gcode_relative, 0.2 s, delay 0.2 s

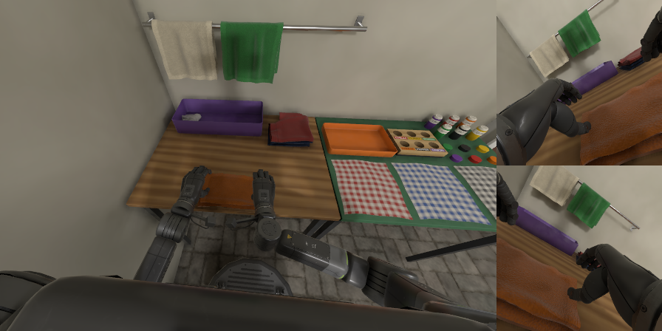R 417 9 846, 65 13 -75, 75 1 66, 53, tips 15 13 124, 21 80 126, 4 80 125, -13 81 121, -27 83 109. L 414 196 848, 66 -12 -75, -75 -1 -66, 52, tips 15 -13 125, 21 -81 125, 4 -80 125, -12 -81 121, -28 -83 110. Base. Head 5 52. Camera 71 7 1419, 60 5 -80, 9 -100 0

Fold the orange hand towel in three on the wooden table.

T1 G91 G1 X-10.8 Y-0.1 Z-0.4 A0.0 B0.0 C0.0 S63.4
T1 M100 (thumb) 0.1 -6.6 0.0
T1 M100 (index) 0.4 6.8 0.4
T1 M100 (middle) 0.1 6.9 0.1
T1 M100 (ring) -0.1 7.8 -0.3
T1 M100 (little) -0.1 6.9 -0.5
T2 G91 G1 X-10.3 Y-0.5 Z-0.4 A0.0 B0.0 C0.0 S63.5
T2 M100 (thumb) 0.0 7.0 -1.1
T2 M100 (index) 0.4 -6.4 0.0
T2 M100 (middle) 0.1 -7.4 0.3
T2 M100 (ring) 0.8 -7.8 -0.2
T2 M100 (little) 0.4 -5.5 -0.5
